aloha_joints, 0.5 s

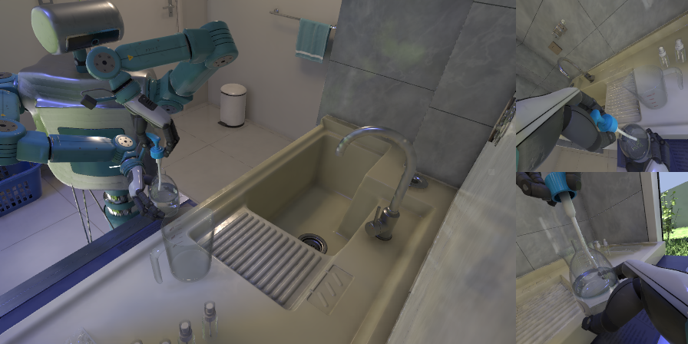R joints 101 -17 -108 102 -164 82 -5, 415 256 60, 27 82 -50, 96 -28 6, 71, tips 15 7 124, 20 94 126, 4 92 126. L joints -23 145 63 114 112 -113 140, 416 249 238, 0 0 -100, -20 -98 0, 22, tips 16 -28 124, 21 -69 125, 5 -62 124. Torso joints 239. Camera 1112 383 687, -80 14 -59, 11 99 8
[-0.394, 2.531, 1.093, 1.983, 1.946, -1.964, 2.435, 0.23, 0.016, -0.028, 0.124, 0.021, -0.069, 0.125, 0.005, -0.062, 0.124, 1.766, -0.299, -1.894, 1.786, -2.860, 1.434, -0.091, 0.74, 0.015, 0.007, 0.124, 0.020, 0.094, 0.126, 0.004, 0.092, 0.126, 0.239]

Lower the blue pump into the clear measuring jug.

[-0.223, 2.493, 1.103, 1.878, 1.883, -1.913, 1.914, 0.07, 0.018, -0.047, 0.118, 0.020, -0.052, 0.121, 0.004, -0.059, 0.124, 1.768, -0.299, -1.892, 1.787, -2.859, 1.437, -0.092, 0.59, 0.019, 0.051, 0.114, 0.020, 0.068, 0.126, 0.004, 0.070, 0.123, 0.239]
